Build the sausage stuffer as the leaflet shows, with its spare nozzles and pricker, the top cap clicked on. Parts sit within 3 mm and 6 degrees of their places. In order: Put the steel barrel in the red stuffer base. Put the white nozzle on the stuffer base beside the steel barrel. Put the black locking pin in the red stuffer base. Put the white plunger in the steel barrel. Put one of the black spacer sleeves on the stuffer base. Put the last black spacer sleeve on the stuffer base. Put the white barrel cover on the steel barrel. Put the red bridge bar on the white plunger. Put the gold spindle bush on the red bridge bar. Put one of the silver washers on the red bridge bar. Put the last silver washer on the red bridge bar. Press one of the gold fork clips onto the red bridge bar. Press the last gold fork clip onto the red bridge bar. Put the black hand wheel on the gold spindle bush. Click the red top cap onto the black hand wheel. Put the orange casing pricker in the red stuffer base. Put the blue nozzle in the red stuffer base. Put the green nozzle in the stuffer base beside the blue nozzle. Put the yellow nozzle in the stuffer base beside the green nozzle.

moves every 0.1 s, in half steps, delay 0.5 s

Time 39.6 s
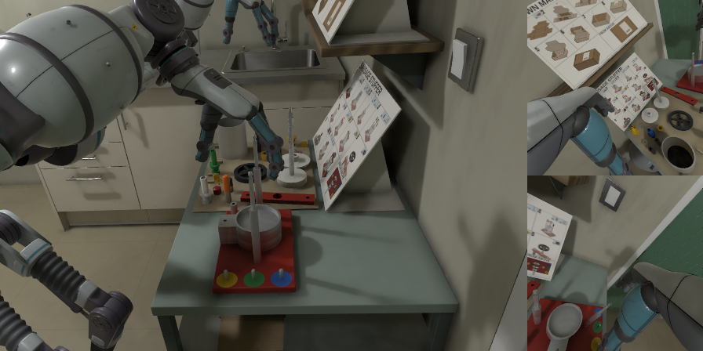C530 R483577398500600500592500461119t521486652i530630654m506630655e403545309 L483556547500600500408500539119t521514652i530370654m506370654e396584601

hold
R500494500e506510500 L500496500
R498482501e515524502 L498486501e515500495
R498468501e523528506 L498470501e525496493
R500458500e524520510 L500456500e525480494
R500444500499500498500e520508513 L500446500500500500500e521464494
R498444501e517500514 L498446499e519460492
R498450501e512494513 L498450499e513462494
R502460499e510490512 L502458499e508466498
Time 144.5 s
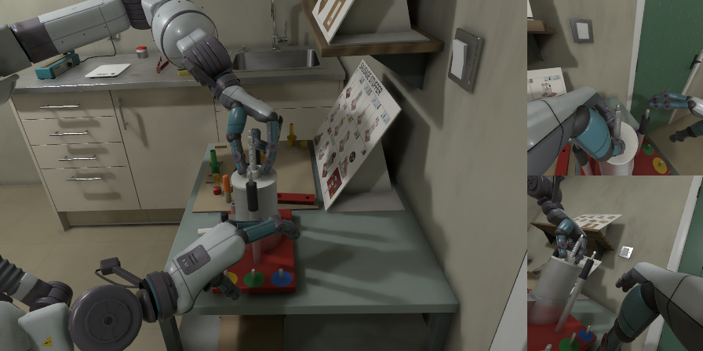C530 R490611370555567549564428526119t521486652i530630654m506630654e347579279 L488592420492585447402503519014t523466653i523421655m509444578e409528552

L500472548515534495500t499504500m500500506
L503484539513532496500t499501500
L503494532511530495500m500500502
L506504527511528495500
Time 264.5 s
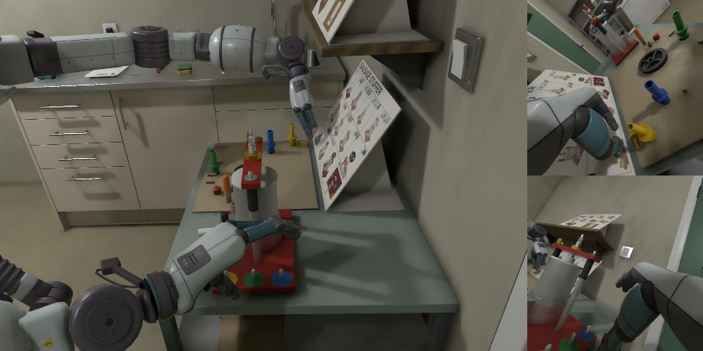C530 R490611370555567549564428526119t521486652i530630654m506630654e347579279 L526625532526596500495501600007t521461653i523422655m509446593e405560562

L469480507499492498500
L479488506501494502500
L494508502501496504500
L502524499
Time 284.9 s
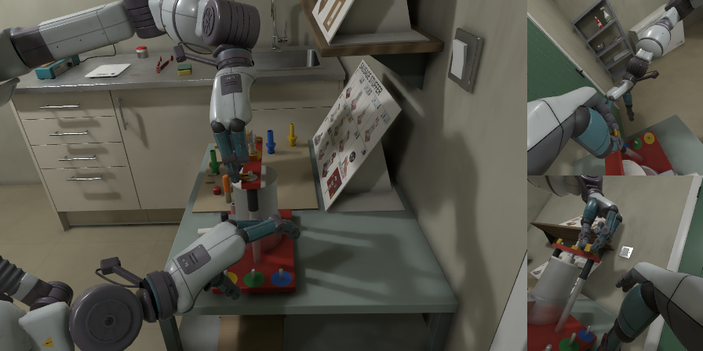C530 R490611370555567549564428526119t521486652i530630654m506630654e347580278 L482582399503600496491504599003t522459653i524426655m509444579e422531522

Lt501493498i501507498
Lt499500500i500501500
Lt500501500i500499500
hold
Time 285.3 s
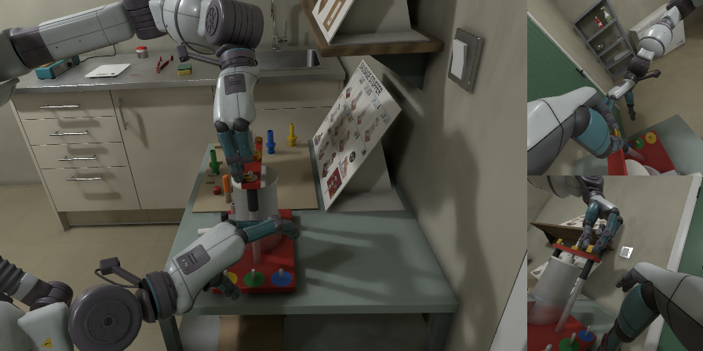C530 R490611370555567549564428526119t521486652i530630654m506630654e347580278 L482582399503600496491504599003t522459653i524426655m509444579e422531522

Lt500501500i500499500
Li500499500
Lt500505500i499495500m500500501
L500500500t500508500i499490499m500500502
Lt500510500i499489500m500501509
Lt500511500i499489500m500501506
Lt500511500i499490500m500500508
Lt500510500i499491500m500500507
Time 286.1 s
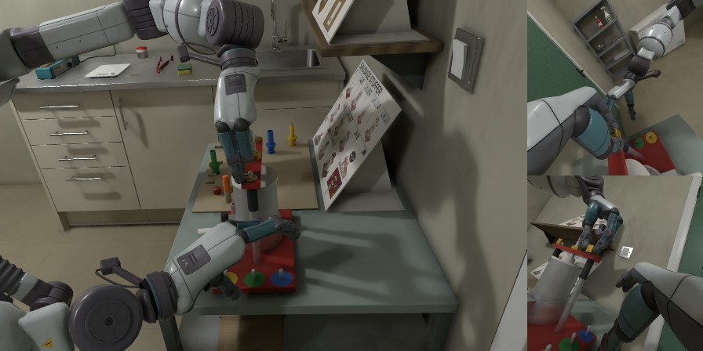C530 R490611370555567549564428526119t521486652i530630654m506630654e347580278 L482582399503600496491504599007t522461653i524423655m509444579e422531522

hold
hold
hold
hold
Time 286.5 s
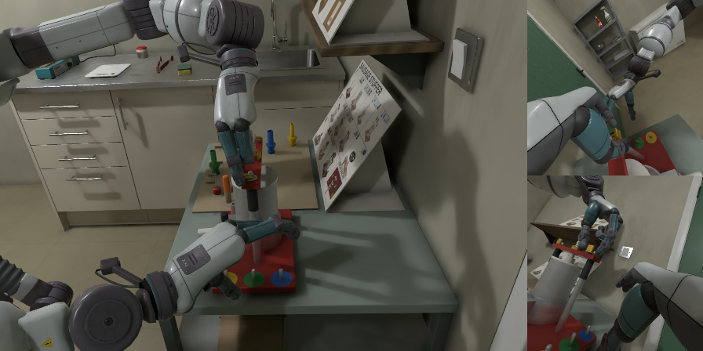C530 R490611370555567549564428526119t521486652i530630654m506630654e347580278 L482582399503600496491504599024t522473653i522411655m509445586e422531522

hold
hold
hold
hold
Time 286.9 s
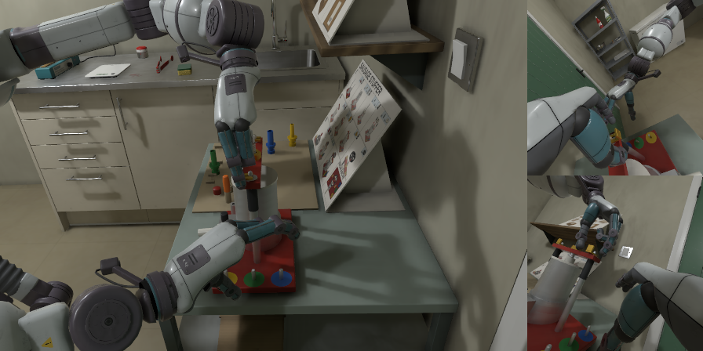C530 R490611370555567549564428526119t521486652i530630654m506630654e347580278 L482582399503600496491504599036t522481653i522403655m509446592e422531522

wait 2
L500486500500498500500e496484501
L498462499501490502500e494468500
L498446499502480501500e488448502
L498454499504470501500e485440500
L502462499504462501500e482434501
L504472499504460501500e480432496
L504480499505460503500
L504488499505460503500
L504490499502462501500
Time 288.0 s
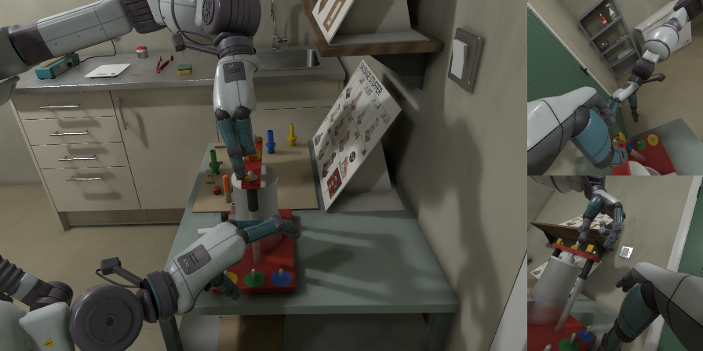C530 R490611370555567549564428526119t521486652i530630654m506630654e347579279 L482574399503600498481503598036t522481653i522403655m509446592e420522522

L504494501502470501500
L504498501502476501500e488466487
L502500501502480501500
L502500499502482499500
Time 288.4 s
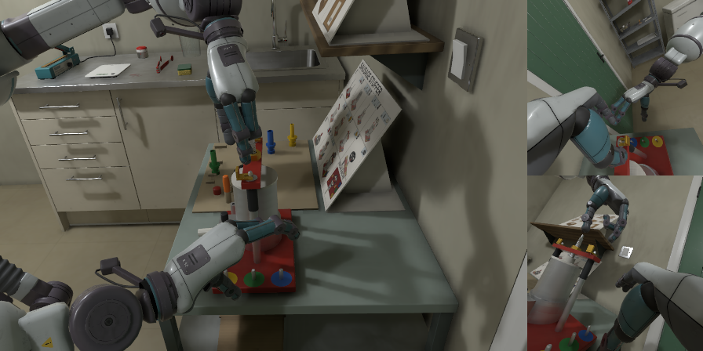C530 R490611370555567549564428526119t521486652i530630654m506630654e347579279 L483569399501600502455499589036t522481653i522403655m509446592e416510520

L502498499502482501500
L502500499501482502500
L502500501501482502500
L502500501502484501500
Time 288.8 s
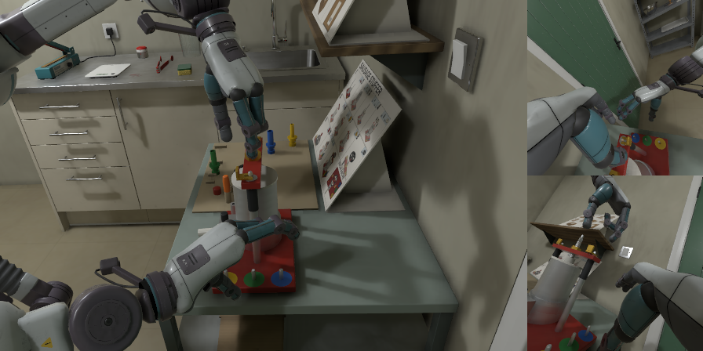C530 R490611370555567549564428526119t521486652i530630654m506630654e347579279 L483568399499600503437497578036t522481653i522403655m509446592e414502517

L502498499502484501500e490476482
L503500497500482500500
L504500499500482500500
L502502499502482501500
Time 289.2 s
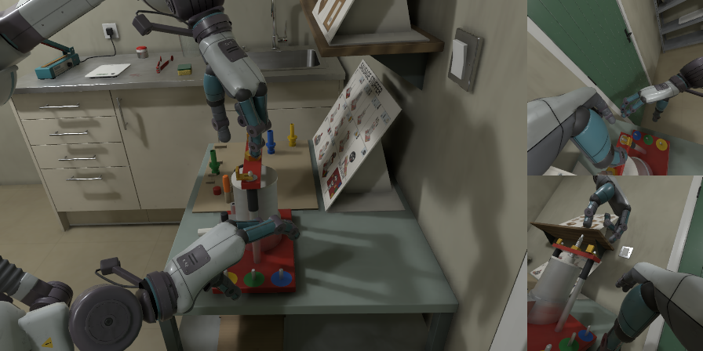C530 R490611370555567549564428526119t521486652i530630654m506630654e347579279 L484568399497600504428495569036t522481653i522403655m509446592e413499515

L502502501502482501500
L502502499501484502500
L502500499501484502500
L502504501501482502500e506506492
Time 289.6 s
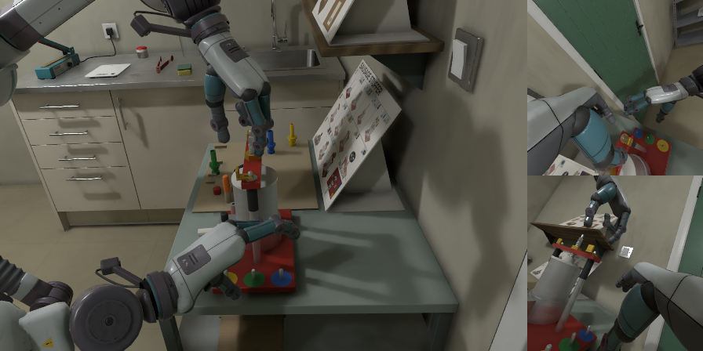C530 R490611370555567549564428526119t521486652i530630654m506630654e347580278 L484568399496600504420494559036t522481653i522403655m509446592e411495512

L502504499501480502500
L502510501501478504500e509512489
L502510499503472503500e511516486
L502516499501466504500e517528487
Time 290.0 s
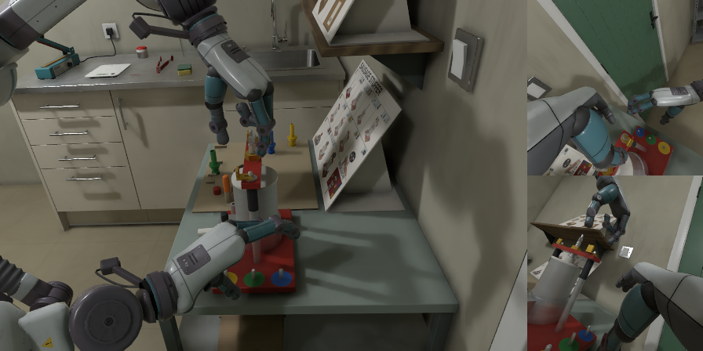C530 R490611370555567549564428526119t521486652i530630654m506630654e347580278 L485568399494600504413492549036t522481653i522403655m509446592e410493509

L504522499501464504500e518532484
L504536501501464504500e516528478
L502552501501466504500e513520473
L500556500501474502500e510516476
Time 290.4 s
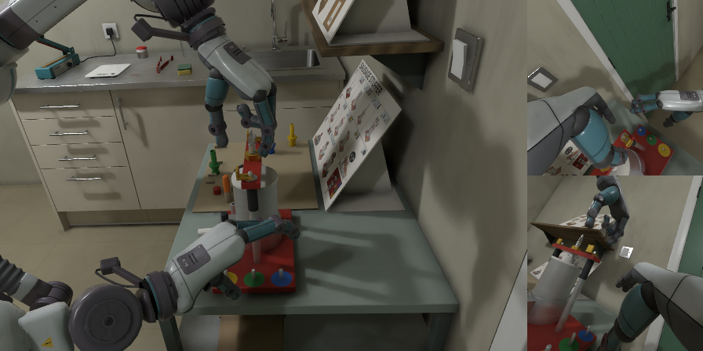C530 R490611370555567549564428527119t521486652i530630654m506630654e347579279 L485570399491600504407490535036t522481653i522403655m509446592e412495507

L499552498501486502500e509518487
L500538500e507514494
L501518502
hold
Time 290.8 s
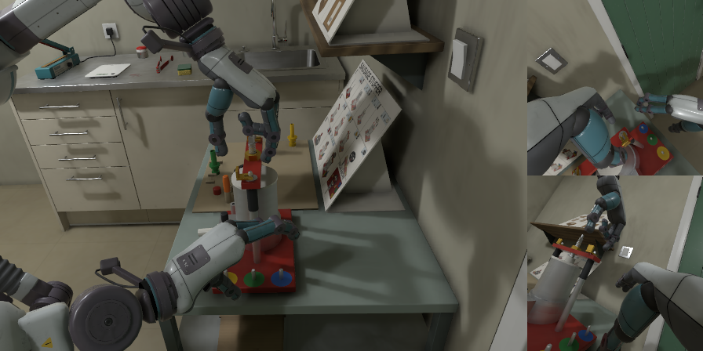C530 R490611370555567549564428526119t521486652i530630654m506630654e347579279 L486575399487599501401487511036t522481653i522403655m509446592e415501503

hold
hold
hold
hold
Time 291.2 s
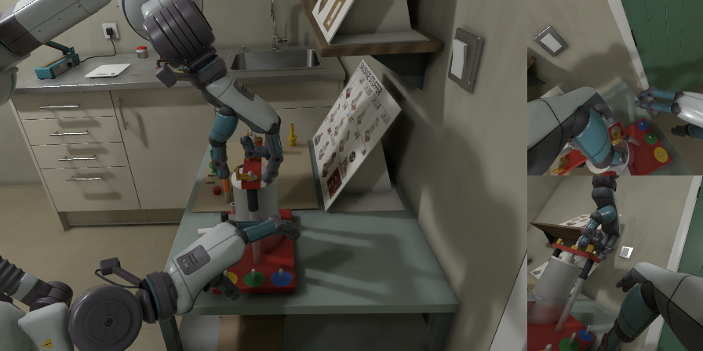C530 R490611370555567549564428526119t521486652i530630654m506630654e347579279 L486585399486599500401486501036t522481653i522403655m509446592e417503501

L501500498500502500500t500494500i500504500
L503498497t500491500i501508500
L503498497t500488500i501511500
L504500499t500488500i501511500
L502500499t500489500i500501500
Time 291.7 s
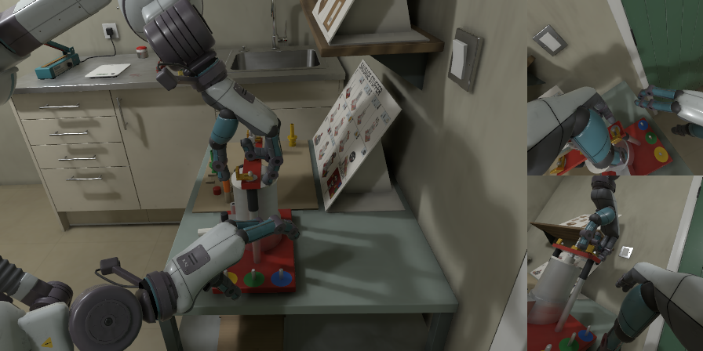C530 R490611370555567549564428526119t521486652i530630654m506630654e347579279 L486585399486599500401486502036t522481653i522403655m509446592e417503501

Lt500498499i501505499
L502500499t501488496i502515496m500500498
Lt502477493i504528492m500501496
L504500499t503468489i505534488
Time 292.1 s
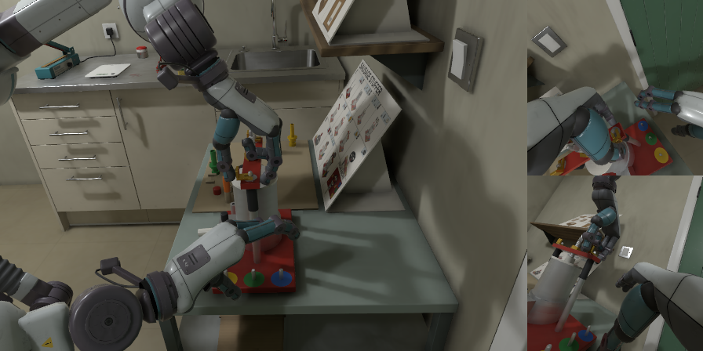C530 R490611370555567549564428526119t521486652i530630654m506630654e347579279 L486585399486599501401486502022t522471654i522412655m509446592e417504501

Lt503467489i505532489m500500496
L500498500i505532489m500500496
Lt502473491m500500496
L500498500m500500496
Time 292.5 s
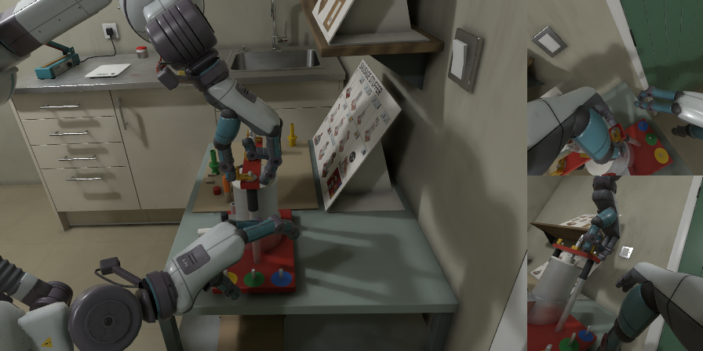C530 R490611370555567549564428526119t521486652i530630654m506630654e347579279 L487585399486599501401486502020t522470653i522415654m509446591e417504501

Lm500500496
Lm500500496
hold
Lm500499497
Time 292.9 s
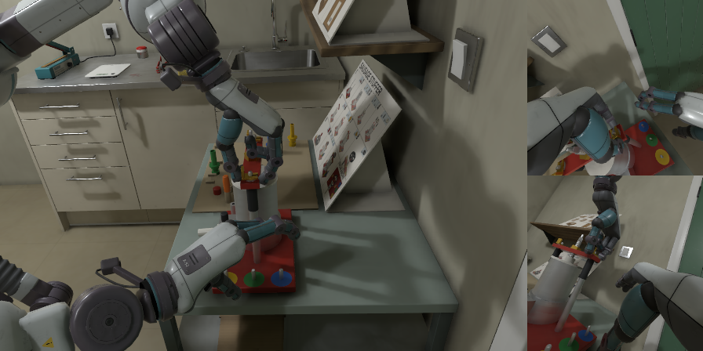C530 R490611370555567549564428526119t521486652i530630654m506630654e347579279 L487585399486599501401486502011t522464652i523418654m509446586e417504500

hold
hold
hold
hold
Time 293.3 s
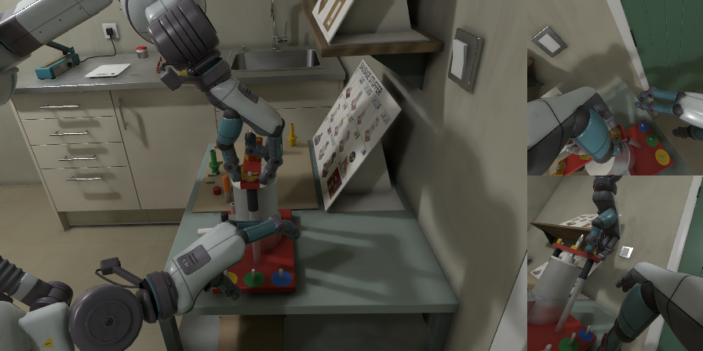C530 R490611370555567549564428526119t521486652i530630654m506630654e347579279 L487585399486599501401486502012t522464652i523418654m509446581e417504500

L498498501
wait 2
Lt501486496i503516495
Lt500499500i500501500
Lt500501500i500499500
hold
Lt500501500i500501500
Lt500501500i500500499
Lt500505500i499497500m500500501
